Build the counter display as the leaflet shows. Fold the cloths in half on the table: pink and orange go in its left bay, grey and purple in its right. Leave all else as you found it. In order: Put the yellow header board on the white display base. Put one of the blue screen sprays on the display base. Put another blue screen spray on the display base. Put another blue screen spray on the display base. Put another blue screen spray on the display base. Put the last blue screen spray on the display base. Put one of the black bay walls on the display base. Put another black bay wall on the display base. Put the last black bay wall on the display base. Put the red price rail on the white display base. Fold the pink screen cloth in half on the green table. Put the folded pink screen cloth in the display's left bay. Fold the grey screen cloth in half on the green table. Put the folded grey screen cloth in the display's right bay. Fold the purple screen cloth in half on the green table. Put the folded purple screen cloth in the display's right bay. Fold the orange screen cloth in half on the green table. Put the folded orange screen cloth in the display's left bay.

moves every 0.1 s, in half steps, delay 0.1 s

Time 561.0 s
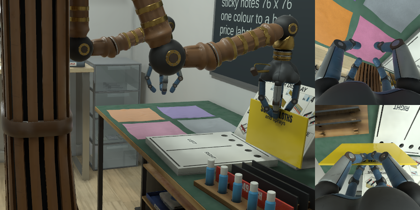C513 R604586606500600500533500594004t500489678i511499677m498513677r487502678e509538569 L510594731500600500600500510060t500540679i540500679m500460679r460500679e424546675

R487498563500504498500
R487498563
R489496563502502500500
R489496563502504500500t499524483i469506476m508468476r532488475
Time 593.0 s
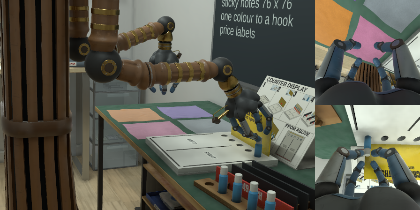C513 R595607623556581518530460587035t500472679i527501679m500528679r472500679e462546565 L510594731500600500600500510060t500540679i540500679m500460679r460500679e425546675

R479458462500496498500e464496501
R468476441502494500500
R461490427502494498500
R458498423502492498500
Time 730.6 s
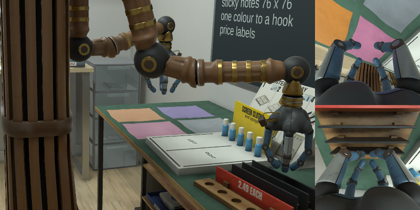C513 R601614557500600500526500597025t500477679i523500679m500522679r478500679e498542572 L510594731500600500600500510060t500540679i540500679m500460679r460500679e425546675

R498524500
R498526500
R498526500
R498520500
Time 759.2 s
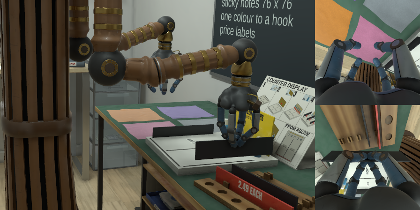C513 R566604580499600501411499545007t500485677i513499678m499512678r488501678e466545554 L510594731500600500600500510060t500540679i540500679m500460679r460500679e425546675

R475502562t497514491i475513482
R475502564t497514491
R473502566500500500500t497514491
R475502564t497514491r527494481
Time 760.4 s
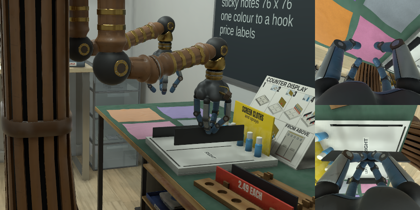C513 R551607624499600501410499543007t500485677i512499678m498512678r488501678e470546559 L510594731500600500600500510060t500540679i540500679m500460679r460500679e425546675

R475502562t497514491
R480510549t497514491
R487516535t497514491
R495524518t497514491
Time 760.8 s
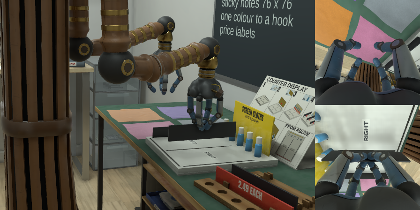C513 R546609637499600501410499543007t500485677i512499678m499512678r488501678e472546564 L510594731500600500600500510060t500540679i540500679m500460679r460500679e425546675

R502528506t497514491
R502524500t497514491
R500516498t497514491
R500508498t496514491
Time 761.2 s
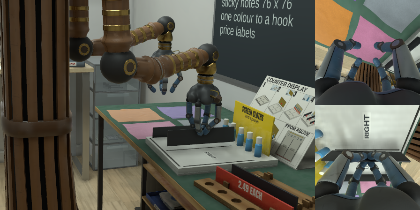C513 R546615640499600501410499543007t500485677i512499678m499512678r488501678e473546566 L510594731500600500600500510060t500540679i540500679m500460679r460500679e425546675

Rt496514491m507473481
Rt496514491
Rt496514491
Rt496514491
Rt496514491
Rt496514491
Rt496514491
Rt496514491
R498500498t496514491
R496502498500498500500t496514491
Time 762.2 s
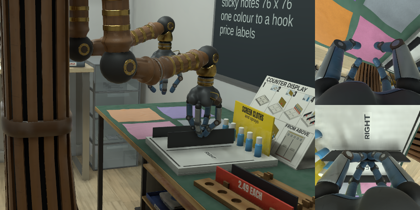C513 R546616640499600501410499543007t500485677i513499678m499512678r488501678e473546566 L510594731500600500600500510060t500540679i540500679m500460679r460500679e425546675

R496504498t496514491
R496506498502498502500t496514491
R496504498502498502500t496514491
R496502498t496514491
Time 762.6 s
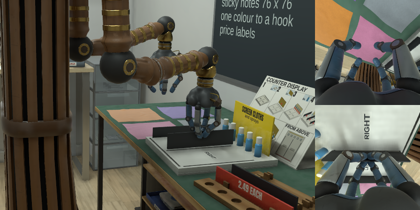C513 R546617640498600501409498542007t500485677i513499678m499512678r488501678e473546565 L510594731500600500600500510060t500540679i540500679m500460679r460500679e425546675

Rt496514491
Rt496514491
Rt496514491m508473481
Rt496514491
Rt496514491
Rt496514491
Rt496514491
Rt496514491
R498498498500498500500t496514491
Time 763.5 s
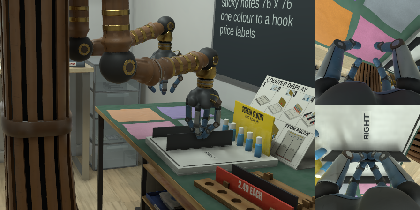C513 R546618640498600502409498541007t500485677i513499678m499512678r488501678e473546565 L510594731500600500600500510060t500540679i540500679m500460679r460500679e425546675

R498500498t496514491
Rt496514491
R498500500t496514491
R498500500t496514491
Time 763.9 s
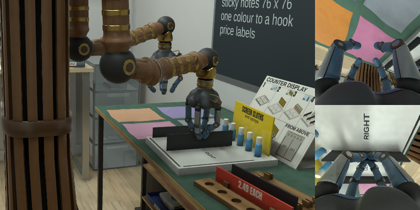C513 R546618640498600501409497540007t500485677i513499678m499512678r488501678e473546565 L510594731500600500600500510060t500540679i540500679m500460679r460500679e425546675

R498502498t496514491
R498504498t496514491
R498506498t496514491
R500506498t496514491
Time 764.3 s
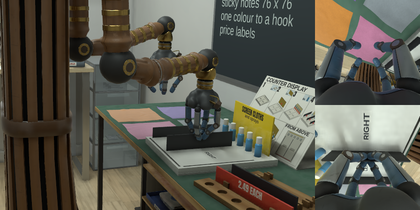C513 R545619640498600501409497540007t500485677i513499678m499512678r488501678e473546565 L510594731500600500600500510060t500540679i540500679m500460679r460500679e425546675

Rt496514491
Rt496514491r526493481
R498498500t496514491
Rt496514491
Rt496514491
R498504498t496514491
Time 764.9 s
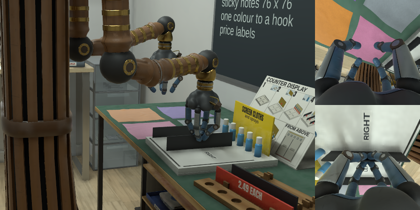C513 R546620640498600501409497540007t500485677i513499678m499512678r488501678e473546565 L510594731500600500600500510060t500540679i540500679m500460679r460500679e425546675

R498508498t496514491
R498510498t496514491
R498508498t496514491
R498506498t496514491
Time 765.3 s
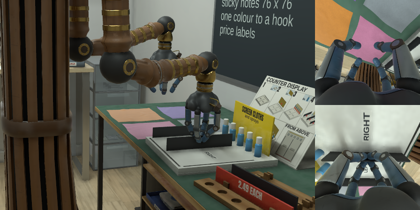C513 R545622640498600501409497540007t500485677i513499678m499512678r488501678e473546565 L510594731500600500600500510060t500540679i540500679m500460679r460500679e425546675

R500506498t496514491
R500506498t496514491
Rt496514491
Rt496513491r526493482
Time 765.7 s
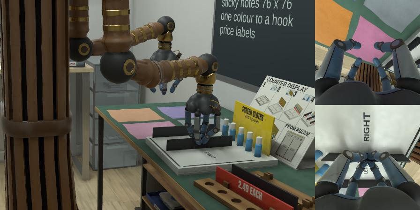C513 R546623640498600501409497540007t500485676i513499678m499512678r488501678e473546566 L510594731500600500600500510060t500540679i540500679m500460679r460500679e425546675

R498504500t496513491m509473481
Rt496514491
Rt496514492
Rt497510494i480506487m506479486r520496487
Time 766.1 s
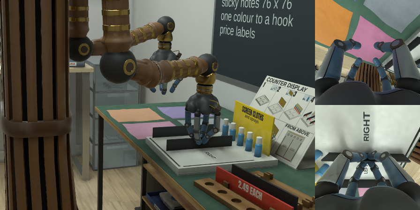C513 R545623640498600501409497540007t500485676i513499678m499512678r488501678e473546566 L510594731500600500600500510060t500540679i540500679m500460679r460500679e425546675

R498502498t499504498i493504496m502493496r507498496
R498500498t500499500i501500500m500501500r499500500
Rt500499500m500501500r499500500
Rt500498500i502501500m501501500r499499500
Rt500498500i502501500m501502500r499499500
Rt500496499i504501500m501504499r497499499
Rt500496499i504501500r497499499
hold
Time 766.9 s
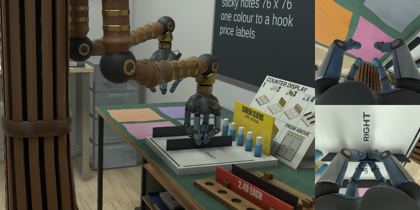C513 R545623640498600501409497540016t500481676i517499678m498516678r484501678e473546566 L510594731500600500600500510060t500540679i540500679m500460679r460500679e425546675

Rt500499501i504501500m501504500r495500500
R500498498t500500502i504501500m501504501r495500501
Rt500500502m501504501
Rt500499502i502500501
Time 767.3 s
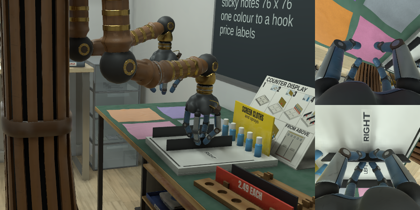C513 R546623640498600501409497540022t500479677i521500678m499521678r479500678e473546566 L510594731500600500600500510060t500540679i540500679m500460679r460500679e425546675

hold
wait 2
R498490498
R498478498
R498466498
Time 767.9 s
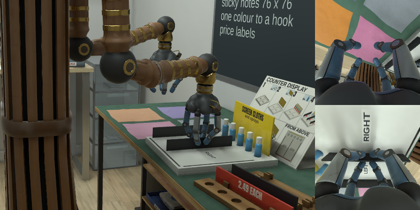C513 R546622640498600502409498540025t500478679i522500679m500522678r478500678e473546565 L510594731500600500600500510060t500540679i540500679m500460679r460500679e425546675

R500458496
R503454492500502500500
R505458482500508500500
R513472463500516500500
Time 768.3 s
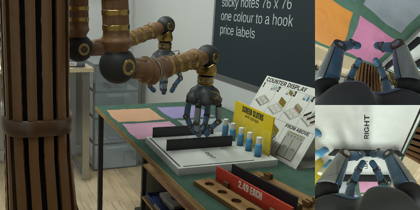C513 R546612639498600502409498542025t500478679i522500679m500522678r478500678e472546564 L510594731500600500600500510060t500540679i540500679m500460679r460500679e425546675

R520486443500524502500
R525494434500530502500
R527498432498532500500
R527498430498530500500
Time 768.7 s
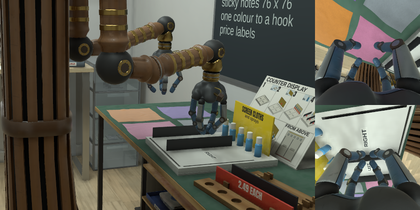C513 R550609629498600502417497556025t500478679i522500679m500522678r478500678e471546561 L510594731500600500600500510060t500540679i540500679m500460679r460500679e425546675

R525498430498530500500
R525496432498530500500
R527496432498530498500
R525498434500530498500
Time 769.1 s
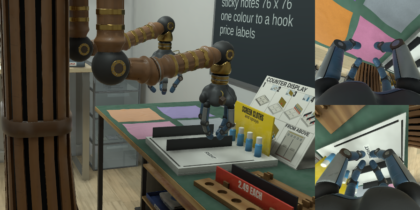C513 R556609613498600502433498574025t500478679i522500679m500522678r478500678e468546558 L510594731500600500600500510060t500540679i540500679m500460679r460500679e425546675

R525498432500532500500
R527498434498532500500
R527498434498530500500
R525496434498530500500
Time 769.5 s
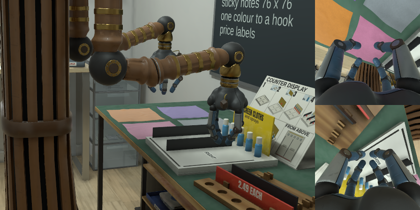C513 R562609598499600502453498588025t500478679i522500679m500522678r478500678e467546556 L510594731500600500600500510060t500540679i540500679m500460679r460500679e425546675

R525496432498530500500
R525498432498530498500
R525498432498530498500
R525496434498530500500
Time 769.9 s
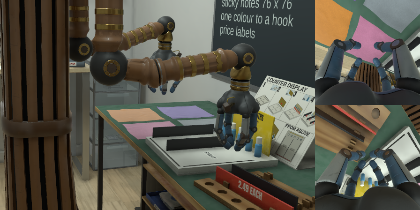C513 R568608583500600501475499597025t500478679i522500679m500522678r478500678e467546557 L510594731500600500600500510060t500540679i540500679m500460679r460500679e425546675

R527496434500530500500
R527496432500530500500
R525498434498530500500
R525498434498532500500
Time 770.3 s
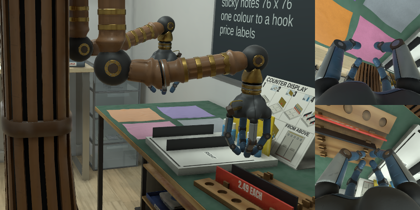C513 R574608568500600502498498600025t500478679i522500679m500522678r478500678e471546558 L510594731500600500600500510060t500540679i540500679m500460679r460500679e425546675

R527496434498530498500
R522500442498524498500
R518506451498520500500
R513516463498512500500
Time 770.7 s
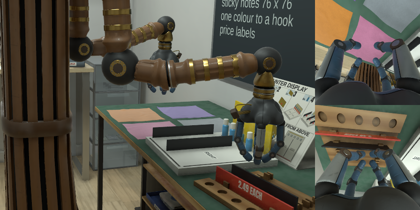C513 R580608554500600501520499598025t500478679i522500679m500522678r478500678e476546560 L510594731500600500600500510060t500540679i540500679m500460679r460500679e425546675

R510524471
R507522481
R503516486
R501508492
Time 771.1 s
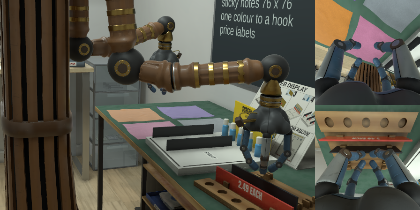C513 R583613547500600501525499597025t500478679i522500679m500522678r478500678e480545561 L510594731500600500600500510060t500540679i540500679m500460679r460500679e425546675

hold
hold
hold
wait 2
R496500502
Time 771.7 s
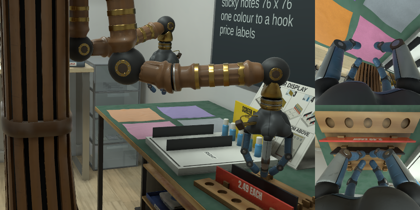C513 R583614546500600500525500597025t500478679i522500679m500522678r478500678e480545561 L510594731500600500600500510060t500540679i540500679m500460679r460500679e425546675

hold
hold
hold
R498504500
R498510500
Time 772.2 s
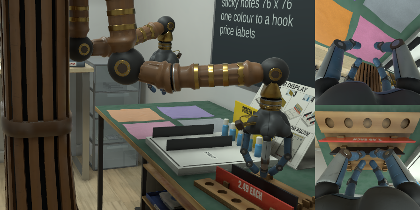C513 R583614546500600500525500597025t500478679i522500679m500522678r478500678e479545561 L510594731500600500600500510060t500540679i540500679m500460679r460500679e425546675

R498518500
R498522502
R500524502
R498524500
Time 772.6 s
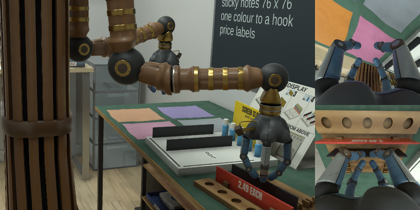C513 R583620546500600500525500597025t500478679i522500679m500522678r478500678e480545561 L510594731500600500600500510060t500540679i540500679m500460679r460500679e425546675

R498520500
R498514500
hold
hold
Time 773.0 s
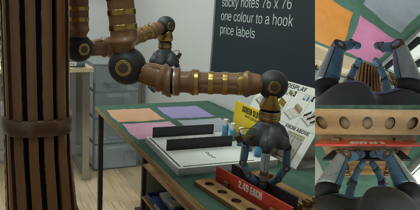C513 R583623546500600500525500597025t500478679i522500679m500522678r478500678e480545561 L510594731500600500600500510060t500540679i540500679m500460679r460500679e425546675

hold
hold
Rt500505500i495500500m500496501r504500501
hold
Rt500505500i494500500m500495500r505500500
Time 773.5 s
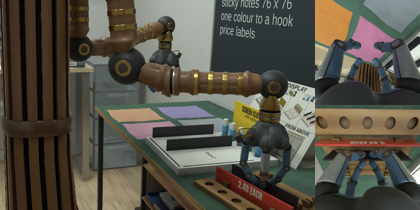C513 R583623546500600500525500597021t500480679i520500679m500521679r479500679e480545561 L510594731500600500600500510060t500540679i540500679m500460679r460500679e425546675

Rt500500499i494500499m500494499r506500499
Ri499500499m500494499r506500499
Rm500495500r505500500
R498498500m500495500r505500500
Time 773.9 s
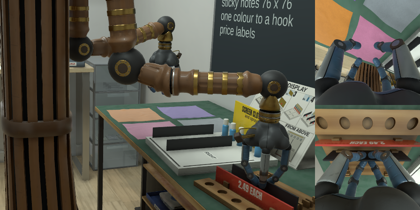C513 R583623546500600500525500597014t500481679i518499679m500515679r485500679e480545561 L510594731500600500600500510060t500540679i540500679m500460679r460500679e425546675

R496498498t500503499i494501498m500496498r504499498
Rt500510495i482501491m500485491r514499491
Rt500514492i477501487m500480486r519500486
R496498500i480501488r519500487
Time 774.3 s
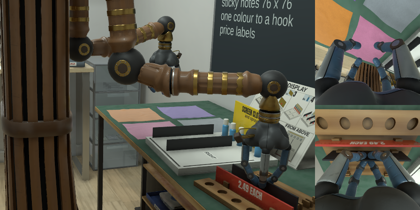C513 R583623546500600500525500597008t500483677i514498678m499512678r488500678e479545561 L510594731500600500600500510060t500540679i540500679m500460679r460500679e425546675

Rt500511494i482502489m502482488
hold
Ri483504490
Rr519499488
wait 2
R498496500
R498492500
